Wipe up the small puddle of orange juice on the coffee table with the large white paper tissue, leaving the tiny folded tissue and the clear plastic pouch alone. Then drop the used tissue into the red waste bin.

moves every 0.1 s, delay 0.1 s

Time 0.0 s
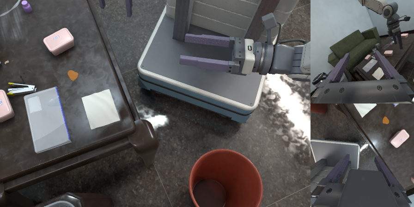C567 R469685410500600500407500536080e428562394 L514636344402507519520540590080e572562311

hold
R500502500 L500502500
R500507500e500508500 L500507500e501507500
R500516500e500516500 L500516500e500516500
R500524500e500524500 L500524500e500524500
R500531500e500531500 L500531500e500531500
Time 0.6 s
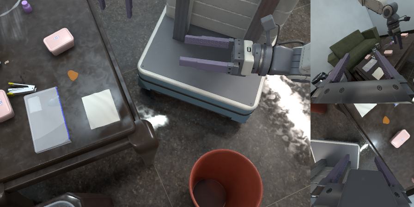C567 R469687410500600500407500536080e428564394 L514639344402507519520540590080e572564311

R500532500e500533500 L500532500e500533500
R500532500e500532500 L500532500e500532500
R500529500e500530500 L500530500e500530500
R500527500e500527500 L500527500e500527500
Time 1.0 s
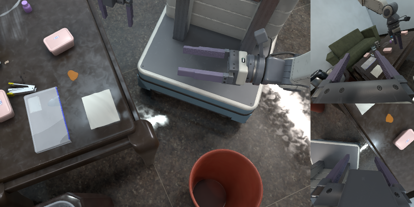C567 R469698410500600500407500536080e428575394 L514650344402507519520540590080e572575311

R500526500e500526500 L500526500e500526500
R500526500e500526500 L500525500e500525500
R500525500e500525500 L500525500e500525500
R500523500e500523500 L500524500e500524500
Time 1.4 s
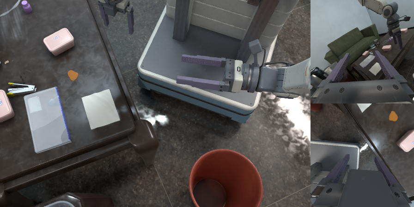C567 R469707410500600500407500536080e428585394 L514659344402507519520540590080e572584311

R500519500e500519500 L500519500e501520501
R500511500e501511500 L500512500e500512501
R500505500
hold
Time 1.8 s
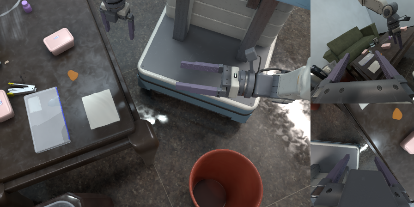C567 R469715410500600500407500536080e428592394 L514666344402507519520540590080e572592311

hold
hold
hold
R497504488498502501465
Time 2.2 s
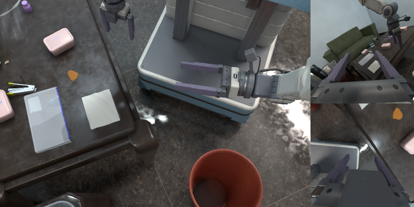C567 R469715410500600500407500536080e428592394 L514666344402507519520540590080e572592311

R493508474496504502500
R489513457494506504500
R486516448492507504500
R485518442491507505500
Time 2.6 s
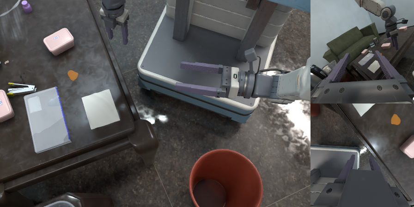C567 R466717401497600495409499541045e435593381 L514666344402507519520540590080e572592311

R484519441491508505500
R484521440491508505500
R484522441491508505500
R484523441491508505500
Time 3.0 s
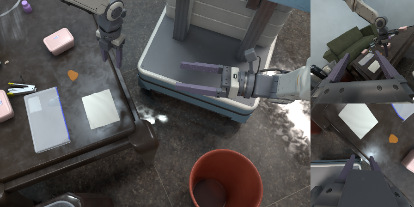C567 R461723383491599487412499548045e443595370 L514666344402507519520540590080e572592311

R485523444491508505500
R487522450492507504500
R489519461493506503500
R493512476
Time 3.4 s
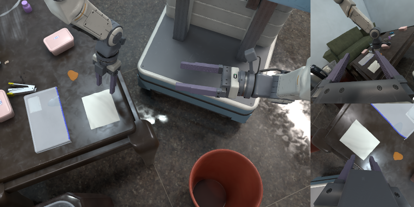C567 R456732362483596477418499557045e454601359 L514666344402507519520540590080e572592311

R497506489498502501500
hold
hold
hold
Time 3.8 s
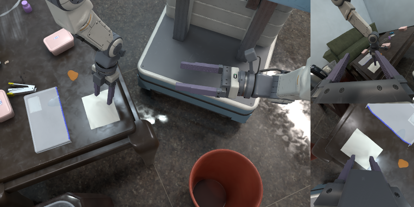C567 R455735357482595475419500559045e455603358 L514666344402507519520540590080e572592311

R495507492
R490514485
R489520482
R492520486
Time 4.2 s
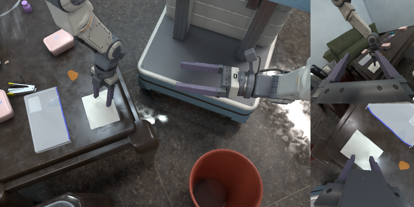C567 R453737355482595475419500559045e456604358 L514666344402507519520540590080e572592311

R496516492
R498512496
R499507499
hold
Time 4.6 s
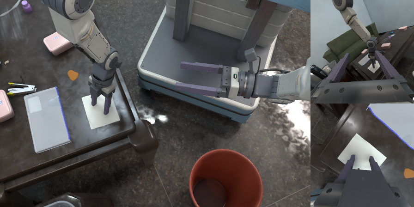C567 R451743351482595475419500559045e456609358 L514666344402507519520540590080e572592311

R499503500500500500490 L500500500
R500503500500500500490
R500503500500500500490
R500502500500500500490
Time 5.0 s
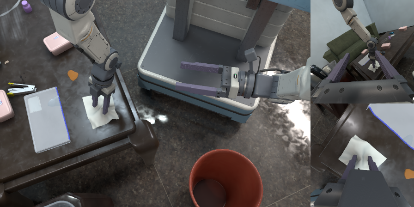C567 R451743351482595475419500559034e456610358 L514666344402507519520540590080e572592311

R500502500500500500490
R500503500500500500490
R500503500500500500490
R500502501500500500492
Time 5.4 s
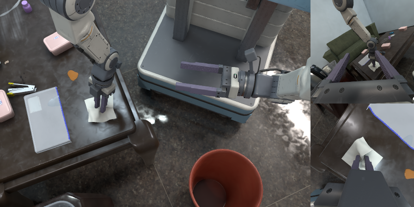C567 R451743351482595475419500559014e456610358 L514666344402507519520540590080e572592311

R500503501500500500493
hold
R500503501500500500495
hold
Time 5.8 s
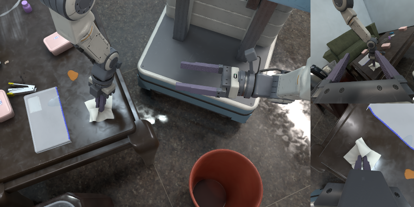C567 R451743351481595475419500559005e456610358 L514666344402507519520540590080e572592311

hold
hold
hold
R496492505500504500500
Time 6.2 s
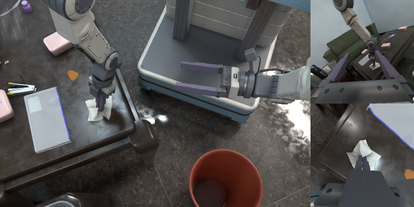C567 R451743351481595474419500559002e456610358 L514666344402507519520540590080e572592311

R491481512500508500500
R480472524500513500500
R471473536500516500500
R463480546500519500500
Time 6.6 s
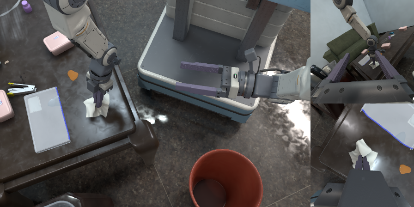C567 R448738355480595476424500565002e453605360 L514666344402507519520540590080e572592311

R460488550500520500500
R459495552501520500500
R459500551501519500500
R464503546501517500500
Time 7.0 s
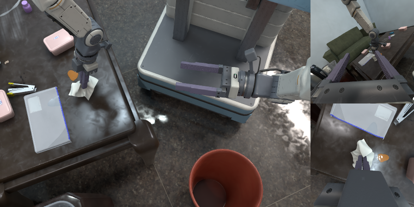C567 R433733373475595482443500582002e436600378 L514666344402507519520540590080e572592311

R470505538500514500500
R482504524500509501500
hold
hold
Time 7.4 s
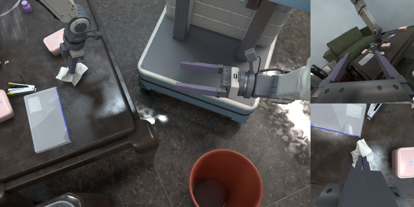C567 R424734385472595486456500590002e430601389 L514666344402507519520540590080e572592311

R499500500
hold
hold
hold
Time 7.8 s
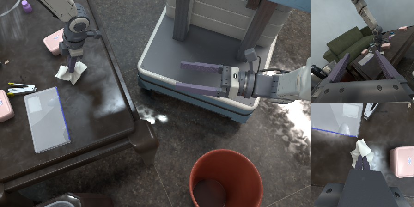C567 R423734385471595486457500590002e430601388 L514666344402507519520540590080e572592311

hold
R500513500
R500525500
R501529500
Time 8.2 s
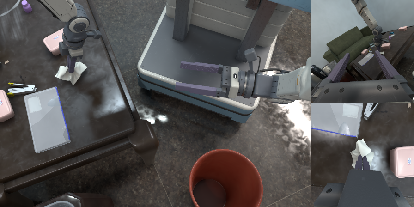C567 R423736385471595486457500590002e430605389 L514666344402507519520540590080e572592311

R501522500
R501512498
R501506496
R502503496
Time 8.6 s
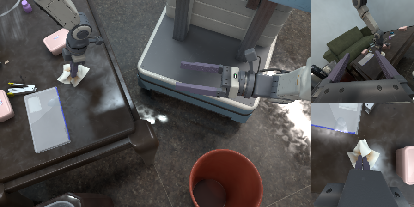C567 R423743385471595486457500590002e431610388 L514666344402507519520540590080e572592311

R504503498
R505502501
R505502504
R504502507
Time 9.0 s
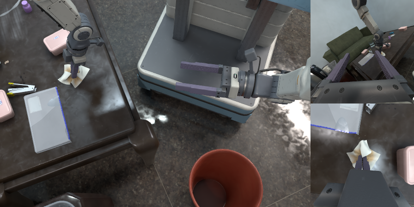C567 R424743385471595486457500590002e431610388 L514666344402507519520540590080e572592311

R501502509
R497502509
R494502507
R491502503
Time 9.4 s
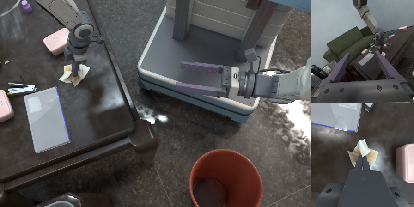C567 R424743387471595486456500590002e430610390 L514666344402507519520540590080e572592311

R490502499
R490502494
R492502490
R496502487
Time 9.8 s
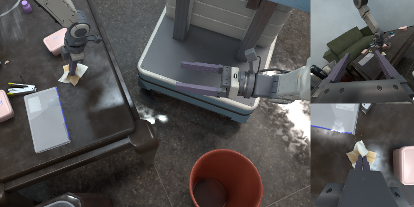C567 R421743387472595486457500590002e430610390 L514666344402507519520540590080e572592311

R501502486500500500500
R508502489
R512502492
R516502498
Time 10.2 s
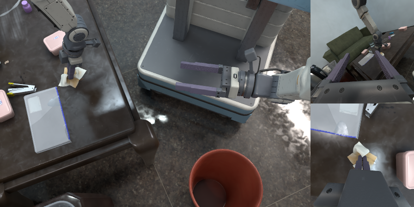C567 R422743382471595487457500590002e432610386 L514666344402507519520540590080e572592311

R517502504
R515502510
R511502515
R504502518
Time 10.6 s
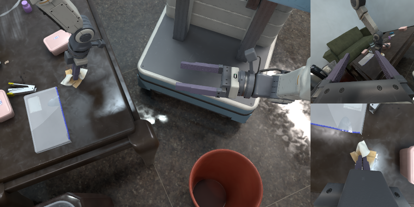C567 R426743383471595486456500590002e432611386 L514666344402507519520540590080e572592311

R498502519
R490502517
R485502512
R480502504
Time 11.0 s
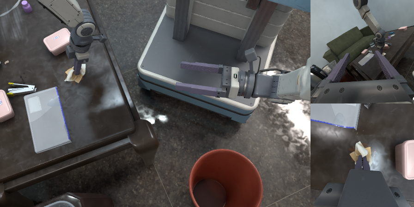C567 R425743389472595486456500590002e429611392 L514666344402507519520540590080e572592311

R479502495
R482502487
R488502481
R498502478
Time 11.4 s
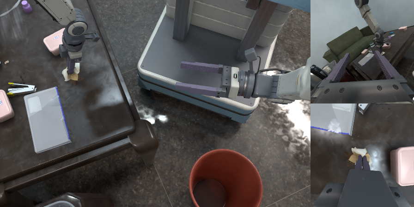C567 R420743388472595487456500590002e428610393 L514666344402507519520540590080e572592311

R506502478
R514502483
R520502490
R523502499
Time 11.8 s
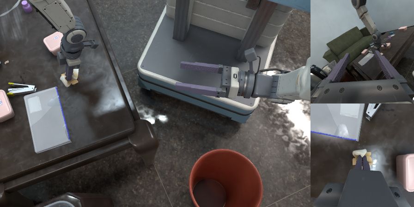C567 R421743381471595487457499590002e432610385 L514666344402507519520540590080e572592311

R523502507
R519503515
R513503520
R504503523
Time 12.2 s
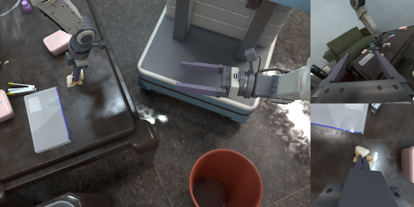C567 R427743382471595486456500590002e433610384 L514666344402507519520540590080e572592311

R496502523
R487502518
R481502512
R478502502
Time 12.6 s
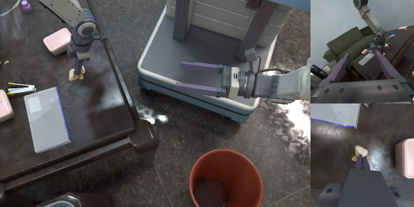C567 R426743389472595486456500590002e429611393 L514666344402507519520540590080e572592311

R478502494 L500500500
R482502486
R488502481
R497502478
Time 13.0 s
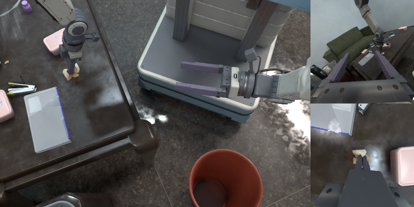C567 R419743388472595487457500590002e429609392 L514666344402507519520540590080e572592311

R506502478
R514502484
R520502491
R522502501
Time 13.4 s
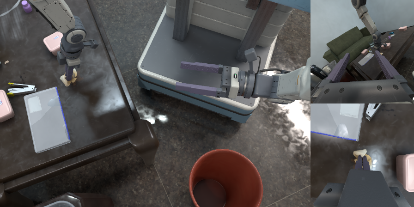C567 R420743381471595487457499590002e432609386 L514666344402507519520540590080e572592311

R520503508
R515503514
R509503517
R502503518
